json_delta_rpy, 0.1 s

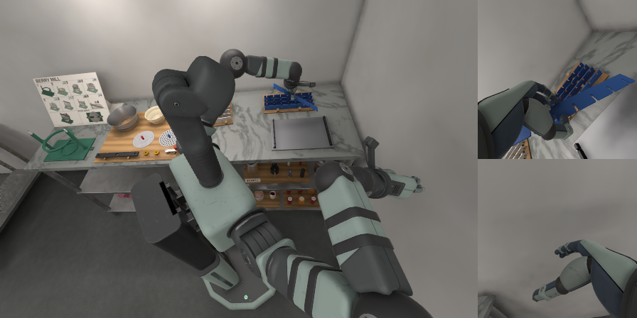R 456 -256 337, 65 37 -67, 48 -88 -2, 76, tips 13 -6 104, 20 81 105, 5 85 105, -9 34 56. L 609 317 164, 0 -2 -100, -61 -79 1, 17, tips 14 -18 91, 14 -58 92, 5 -38 54, -8 -36 48. Base. Camera 20 -328 862, 21 55 -81, 85 -51 -13

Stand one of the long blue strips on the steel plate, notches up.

{"right": {"position": {"x": 2.5, "y": 17.1, "z": -0.3}, "rotation": {"roll": -1.8, "pitch": -0.8, "yaw": 3.1}, "grip": 0.71, "thumb": {"thumb_x": 0.1, "thumb_y": 3.1, "thumb_z": 0.1}, "index": {"index_x": 0.0, "index_y": -3.5, "index_z": -0.1}, "middle": {"middle_x": 0.0, "middle_y": -3.5, "middle_z": 0.0}}, "left": {"position": {"x": -5.0, "y": -4.6, "z": 3.7}, "rotation": {"roll": -3.1, "pitch": 1.2, "yaw": -0.3}, "grip": 0.02}}
